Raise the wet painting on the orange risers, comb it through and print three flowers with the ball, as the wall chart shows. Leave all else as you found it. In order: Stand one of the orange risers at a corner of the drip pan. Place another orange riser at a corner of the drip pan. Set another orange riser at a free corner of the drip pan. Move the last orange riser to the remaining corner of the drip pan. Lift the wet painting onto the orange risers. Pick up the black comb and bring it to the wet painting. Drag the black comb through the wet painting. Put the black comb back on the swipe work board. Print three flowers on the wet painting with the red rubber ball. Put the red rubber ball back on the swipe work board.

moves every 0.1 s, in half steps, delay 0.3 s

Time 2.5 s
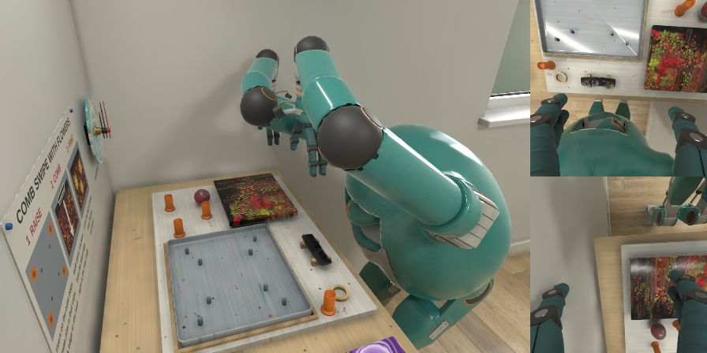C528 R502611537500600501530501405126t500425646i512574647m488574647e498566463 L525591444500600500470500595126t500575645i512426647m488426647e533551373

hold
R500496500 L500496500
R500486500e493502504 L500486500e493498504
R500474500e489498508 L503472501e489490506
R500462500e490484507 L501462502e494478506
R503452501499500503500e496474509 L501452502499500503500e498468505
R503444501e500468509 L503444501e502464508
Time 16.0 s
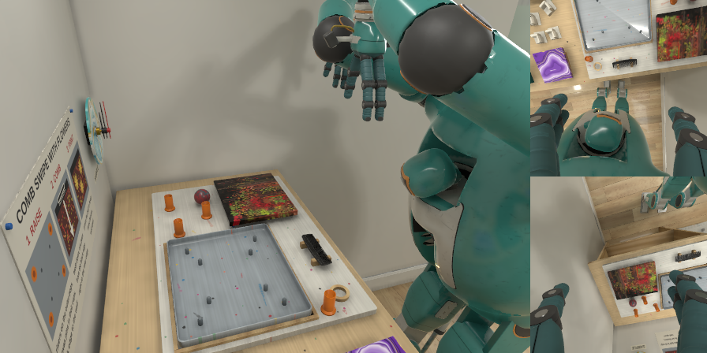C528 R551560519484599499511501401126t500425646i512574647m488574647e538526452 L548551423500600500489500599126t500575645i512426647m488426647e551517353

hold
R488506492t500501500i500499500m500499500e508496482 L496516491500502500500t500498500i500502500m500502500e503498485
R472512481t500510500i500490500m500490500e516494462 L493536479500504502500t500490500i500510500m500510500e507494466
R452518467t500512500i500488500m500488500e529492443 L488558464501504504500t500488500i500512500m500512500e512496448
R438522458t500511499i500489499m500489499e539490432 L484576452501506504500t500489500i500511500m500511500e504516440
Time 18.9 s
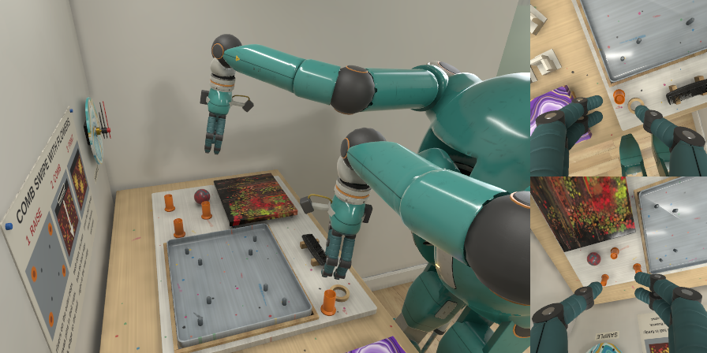C528 R467592466479598502508504400042t500470646i512529647m488529647e544547429 L533617383486599501509500600042t500530646i512471647m488471647e557551309

R501500506502502500500
R501500512506504499500
R501502516508506498500
R501502522510508498500
R501500526512510498500
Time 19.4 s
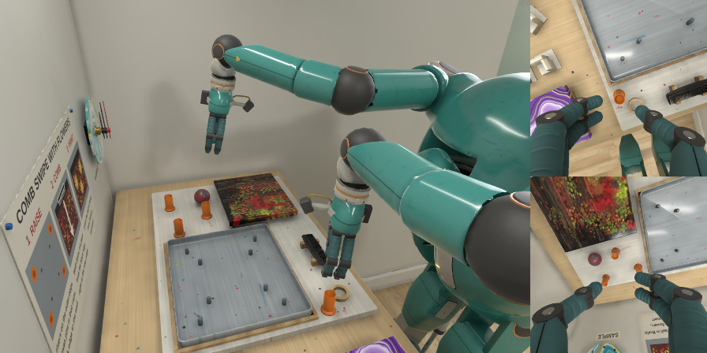C528 R468592467480598504507506400042t500470646i512529647m488529647e544547429 L533618383486599502509500600042t500530645i512471647m488471647e557551309

R503500532516510497500
R504500538518512496500
R502500540520514496500e490524510
R503496544523516495500e490530510
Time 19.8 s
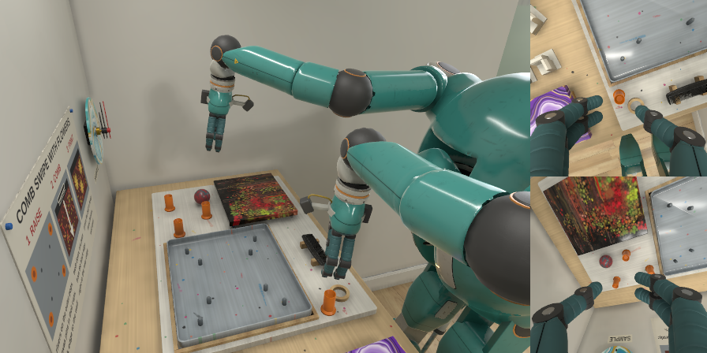C528 R468593473483597514500515401042t500470646i512529647m488529647e543549430 L533618383486599502509500600042t500530645i512471647m488471647e557551309

R506496548528518496500e492530510
R506492548530518498500e494530509
R508488549533520499500e492532512
R509490551535522499500e493538514
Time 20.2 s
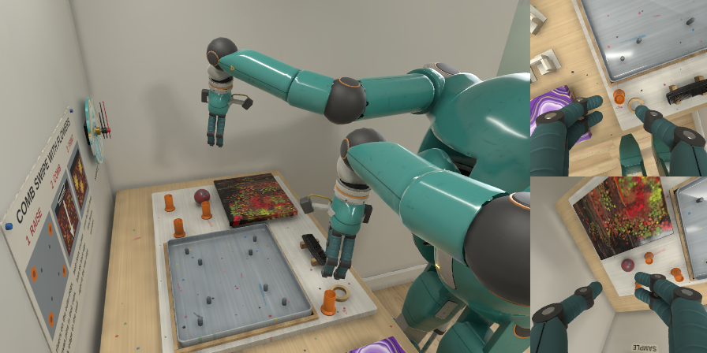C528 R469592484489594533489532406042t500470646i512529647m488529647e541555432 L533618383486599501509500600042t500530645i512471647m488471647e557551309

R508484549539520500500e493538514
R508480547543520501500e495540513
R509474543546520503500e495544515
R508472539548520504500e495548517
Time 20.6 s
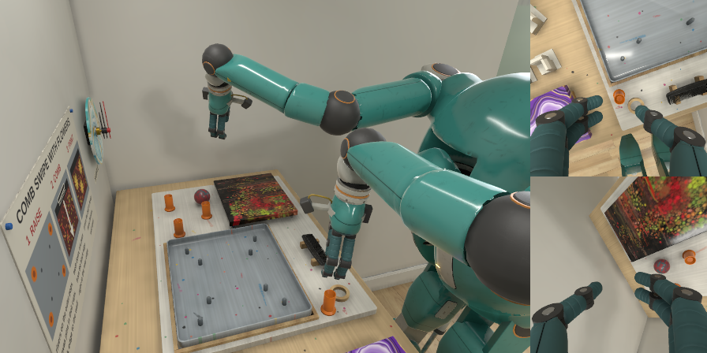C528 R472589495497582558476556420042t500470646i512529647m488529647e540563435 L533617383486599502509500600042t500530645i512471647m488471647e558551309

R507468531552518505500e497548517
R505466522555516509500e500552518
R504464511557512510500e504554520
R502466500561508510500e506556519
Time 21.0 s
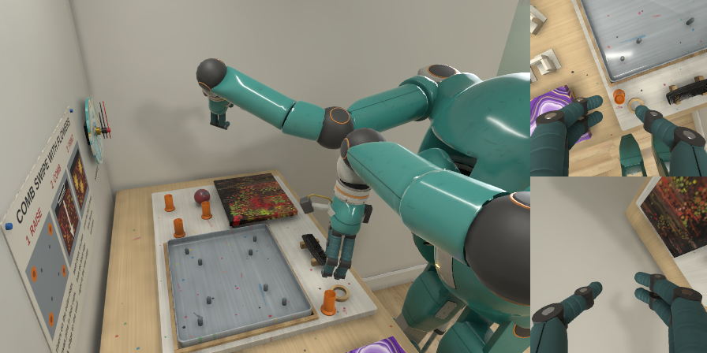C528 R474582505506555583465579450042t500470646i512529647m488529647e539573438 L533618383486599502509500600042t500530645i512471647m488471647e557551309

R500464490565504507500e508558521
R500464482567500498500e511564524
R503456475572500483500e516566527
R509448463578506463500e518566535
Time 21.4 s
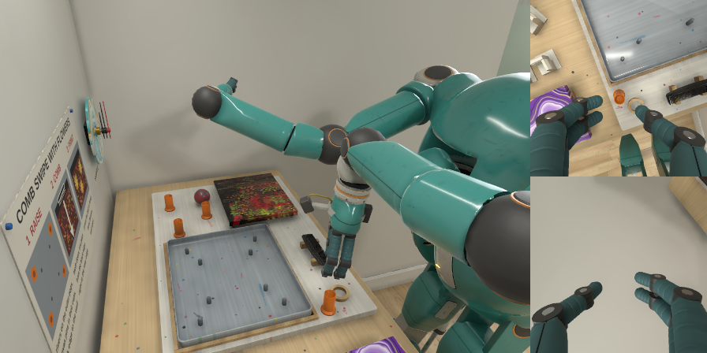C528 R474573506510512599457590493042t500470646i512529647m488529647e541585443 L533618382486599502509500600042t500530645i512471647m488471647e557551309

R512440450583516456500
R514436442582524464500
R511440434579528479500
R507446427580524491500e492514549
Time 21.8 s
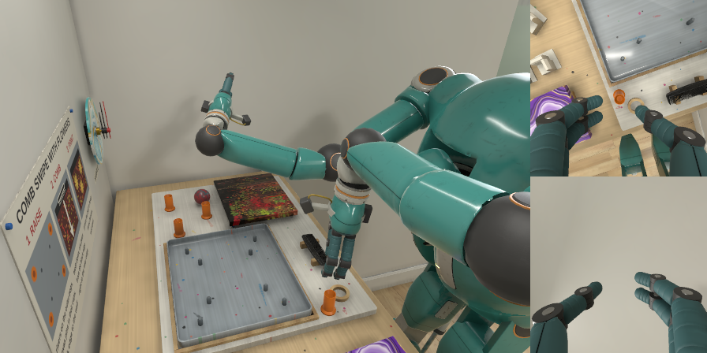C528 R476560497508454588480586547042t500470646i512529647m488529647e544599450 L533617383486599502509500600042t500530645i512471647m488471647e558551309

R499456420585518498500e489508555
R488472417594510501500
R478488433593502497500
R472502465583506488500e493502610
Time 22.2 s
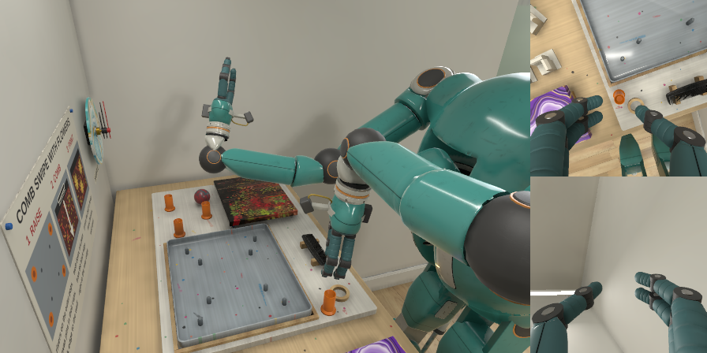C528 R477547480513410542499542591042t500470646i512529647m488529647e543603461 L533618382486599502509500600042t500530645i512471647m488471647e557551309

R468502493572524483500e505506622
R471492510560546483500e519514619
R482488510549560490500e531520608
R492488502546564496500e540518600
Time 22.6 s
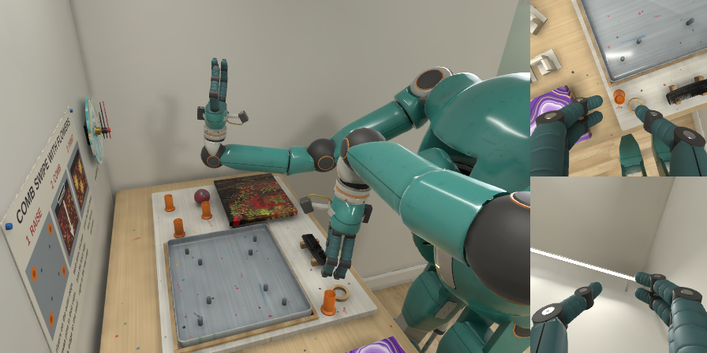C528 R471545469504402480507480598042t500470646i512529647m488529647e542604483 L533617383486599502509500600042t500530645i512471647m488471647e558551309

R498500490545564499500e545512595
R502512481545560501500e547506588
R503516475543552499500e545500578
R499510474535542493500e536494566
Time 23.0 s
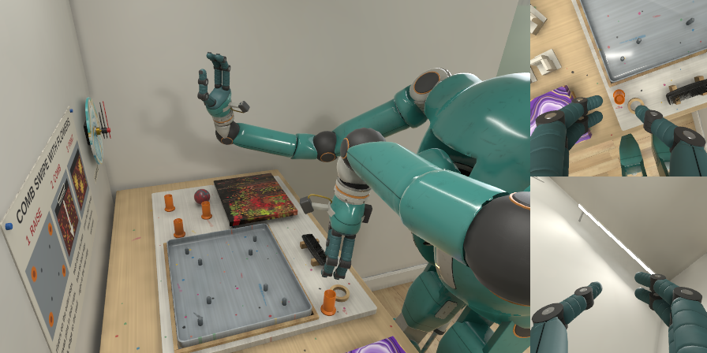C528 R467544468481416449546446571042t500470646i512529647m488529647e551608506 L533617383486599502509500600042t500530645i512471647m488471647e557551309

R493498477523534485500e527488550
R487490478514526481500e516484536
R483488477510522478500e505482525
R478494472509522476500e497482517
